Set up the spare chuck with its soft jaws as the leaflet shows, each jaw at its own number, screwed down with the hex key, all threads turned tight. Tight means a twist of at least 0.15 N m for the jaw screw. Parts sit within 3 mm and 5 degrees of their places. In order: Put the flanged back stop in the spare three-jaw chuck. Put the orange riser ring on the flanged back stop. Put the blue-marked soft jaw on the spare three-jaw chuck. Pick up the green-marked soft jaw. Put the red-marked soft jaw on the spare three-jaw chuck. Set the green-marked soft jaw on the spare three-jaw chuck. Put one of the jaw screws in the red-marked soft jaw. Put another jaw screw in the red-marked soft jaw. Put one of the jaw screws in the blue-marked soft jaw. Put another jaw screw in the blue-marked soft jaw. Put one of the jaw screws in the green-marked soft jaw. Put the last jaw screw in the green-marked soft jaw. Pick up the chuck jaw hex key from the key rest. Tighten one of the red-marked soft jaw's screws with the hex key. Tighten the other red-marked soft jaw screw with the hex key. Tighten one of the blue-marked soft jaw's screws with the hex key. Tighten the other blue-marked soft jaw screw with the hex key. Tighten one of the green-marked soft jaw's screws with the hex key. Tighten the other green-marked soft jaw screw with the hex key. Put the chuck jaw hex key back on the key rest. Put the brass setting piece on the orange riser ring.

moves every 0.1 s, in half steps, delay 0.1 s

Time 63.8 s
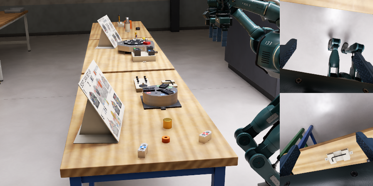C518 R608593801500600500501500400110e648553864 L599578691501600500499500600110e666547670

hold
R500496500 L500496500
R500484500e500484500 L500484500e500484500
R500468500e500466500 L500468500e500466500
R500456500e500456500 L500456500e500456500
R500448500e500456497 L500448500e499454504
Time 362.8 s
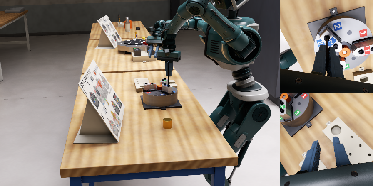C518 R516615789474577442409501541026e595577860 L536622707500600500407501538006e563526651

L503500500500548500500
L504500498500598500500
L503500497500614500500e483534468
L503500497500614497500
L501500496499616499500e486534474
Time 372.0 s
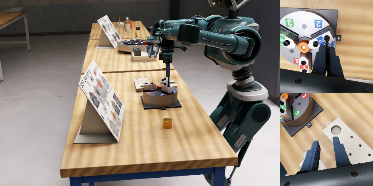C518 R516615789474577442409501541026e595577860 L534622706501600499471499404006e551558635

L502498504501608501500e499510499
L500494503500566500500
L500488503500524500500
hold
L501496499
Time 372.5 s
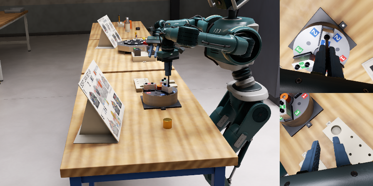C518 R516615789474577442409501541026e595577860 L535621707500600499420499441006e551559635

hold
hold
L499496499500450500500
L497490497500402500500e506482500
L497486497500384500500e507474501
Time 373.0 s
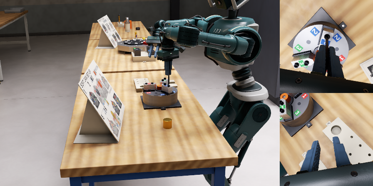C518 R516616789475577442409501541026e595577860 L534620707500600499446499416006e552557635

L498488496500384500500e508474500
L500490494500382500500e510474498
L501488496500384500500e509476502
L501488496500384500500e510474501
L501490496500384500500e510472504
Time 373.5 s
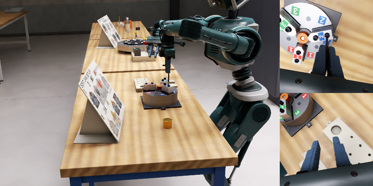C518 R516615789475577442409501541026e595577860 L534617706500600499541499409006e554550635

L503494497500384500500e510472504
L504498498500384500500
L504500498500382500500e510474507
L504500498499382499500
L504498501500384500500e512470511
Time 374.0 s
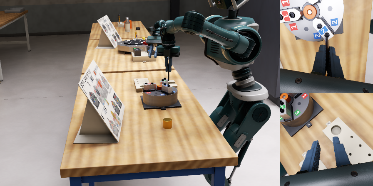C518 R516616789475577442409501541026e595577860 L535616705500600499600500508006e557542637

L504500501500384500500
L504500501500384500500e513468515
L503500503500382500500
L503500503500382500500e515464519
L502500504500384500500
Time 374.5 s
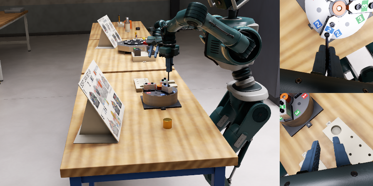C518 R516615789474577442409501541026e595577860 L536616706500600499538501593006e561534641

L502500504500384500500e517464526
L500500503500382500500
L499498504500382500500e520464532
L499500504500384500500
L497500503499384501500e512480522
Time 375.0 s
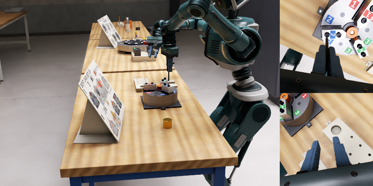C518 R516615789475577442409501541026e595577860 L536616707501600499434501575006e565524649

L496500502499390501500e502498504
L496498502500432500500
hold
hold
L503500500500500500500
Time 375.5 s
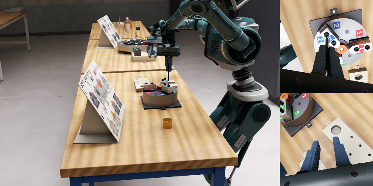C518 R516615789474577442409501541026e595577860 L536615707501600499405501532006e565524650

hold
L500500500
L500504500
L500520500
L500536500
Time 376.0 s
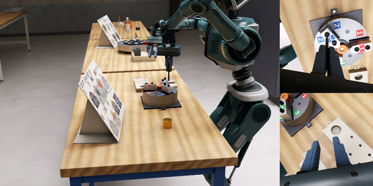C518 R516615789474577442409501541026e595577860 L536616707501600499405501532006e565524651

L500528500
L500514500
L500508500
L500508500
hold
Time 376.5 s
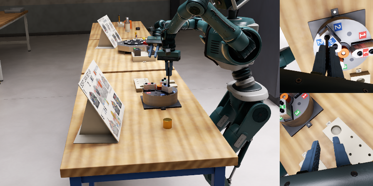C518 R516615789474577442409501541026e595577860 L536622707501600499405501532006e563526652

hold
hold
L501500499501550501500
L504500498501598501500
L503500497500614500500e483534468
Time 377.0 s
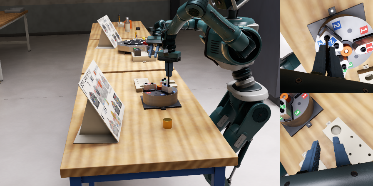C518 R516615789475577442409501541026e595577860 L536622707500600499430500572006e561530648

L503500497500616500500
L501500496501616499500e485534472
L500500497501616499500
L500500497500616500500e489532479
L498500496500618500500
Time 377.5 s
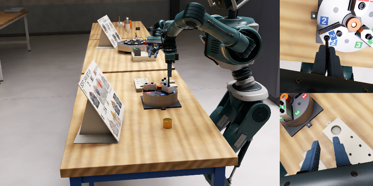C518 R516616789475577442409501541026e595577860 L536622706500600499533501594006e557539641

L497500497500618500500e491530483
L497500497500618500500
L496500499500616500500e492526488
L496500499500616500500
L496500502500616500500e492522490
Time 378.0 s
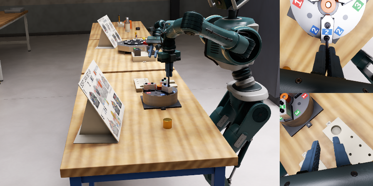C518 R516615789474577442409501541026e595577860 L536623705501600498599500513006e555547637

L496500502503618500500
L496500502503618500500e494522495
L496500504501618501500
L496500504500616500500e493518499
L497500506500616500500
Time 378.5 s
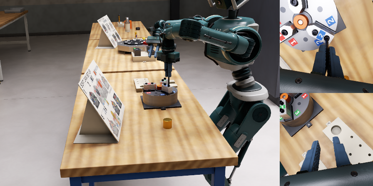C518 R516615789474577442409501541026e595577860 L535623705501600498564498423006e553553636

L499500504501616501500
L499500504503618500500e497516497
L500500506501618499500
L500500506500616500500
L502500504501616501500e497516497
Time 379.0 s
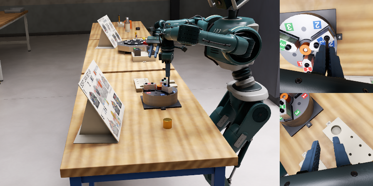C518 R516616789475577442409501541026e595577860 L534623707501600498460498408006e551558636

L502498504503610500500
L500494503503570500500
L500488503
hold
hold
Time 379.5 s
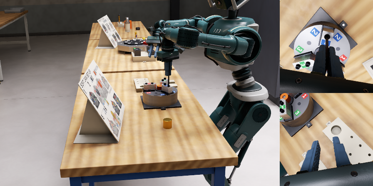C518 R516615789474577442409501541026e595577860 L535621707500600499420500441006e551560635

hold
L500494497500452500500e504484501
L498488496499402499500
L498486496499384499500e506474503
L498488496500384500500e509470502
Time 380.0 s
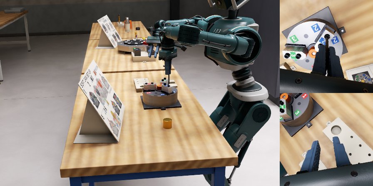C518 R516615789474577442409501541026e595577860 L534619707501600499465499406006e552556635

L498488496499382501500
L501488496500382500500
L501490496500384500500e510474501
L501490496499384499500e512468505
L503492497499384499500e510472504
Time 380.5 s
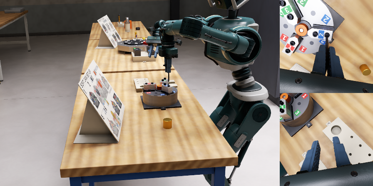C518 R516616789475577442409501541026e595577860 L535616705500600499568499427006e555548635

L504498498500382500500e510474504
L504500498500382500500
L504500498500384500500e510474509
L504500501500384500500
L504500501500382500500e512468514
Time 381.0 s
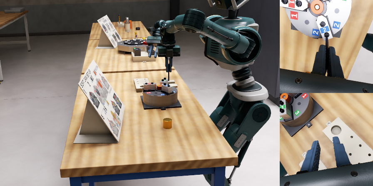C518 R516616789475577442409501541026e595577860 L536616705500600499592500539006e558541637

L504500501500382500500
L503500503500384500500e514468518
L503500503500384500500
L502498504500384500500e515466522
L502500504500382500500
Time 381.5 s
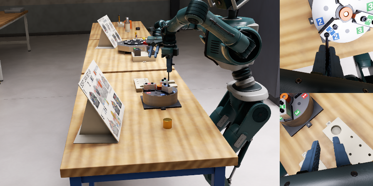C518 R516615789474577442409501541026e595577860 L536616706500600499506501600006e561532642

L499500504500384500500e517464529
L499500504500384500500
L497500503500382500500e520464534
L497500503500382500500e514478523
L497498503500392500500
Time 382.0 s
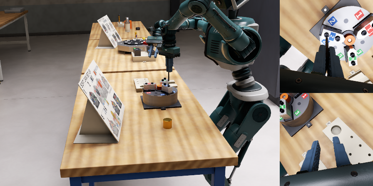C518 R516616789475577442409501541026e595577860 L536616707500600499414501550006e566524650

L497500500500434500500
L499500499499476501500
hold
hold
L501518501
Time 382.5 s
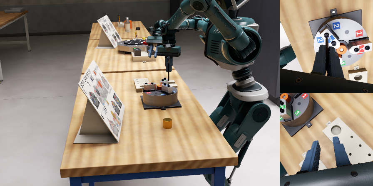C518 R516615789474577442409501541026e595577860 L536616707500600499405500532006e567522652

L501536501501502499500
L500530500
L500514500
L500508500
L500508500
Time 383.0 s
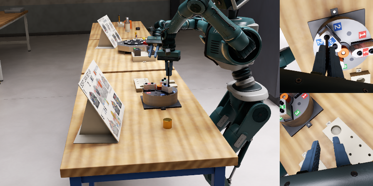C518 R516615789474577442409501541026e595577860 L536622707500600499406501533006e564524654

hold
hold
hold
L503500500500544500500
L504500498500590500500e485524472
L503500497501606499500
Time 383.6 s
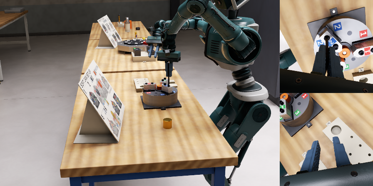C518 R516615789474577442409501541026e595577860 L536623707500600499422501562006e562527651

L503500497501606499500
L503500497500606500500e486532471
L500500497500606500500
L500500497501606499500e489528479
L498500496501606499500
